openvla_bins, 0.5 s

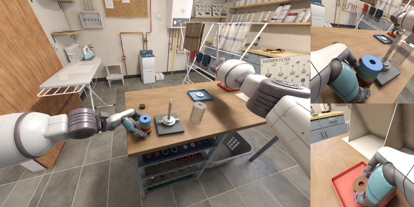R 613 -148 861, 35 38 86, 79 37 -49, 26, tips 22 26 153, 22 89 154, 9 56 79. L -48 120 504, 75 60 29, -17 59 -79, 24, tips 22 -27 153, 22 -88 154, 9 -56 78. Base. Camera 1287, 0 -80 -60

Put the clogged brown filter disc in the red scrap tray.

128 128 128 128 128 128 62 128 116 130 126 142 130 128 128 128 128 128 128 128 128 128 19 128 128 128 128 128 128 128 128 128 128 128 128
